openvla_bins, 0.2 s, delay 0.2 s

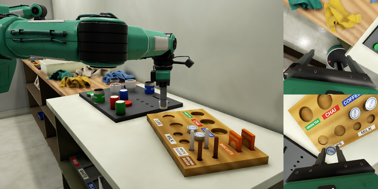R 80 25 916, 3 96 28, -13 29 -95, 34. L -561 -258 1426, 2 96 28, 79 15 -60, 110. Base. Camera 378, -2 -96 -28

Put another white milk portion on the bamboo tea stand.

138 140 93 128 128 128 73 128 128 128 128 128 128 255 128 128 128
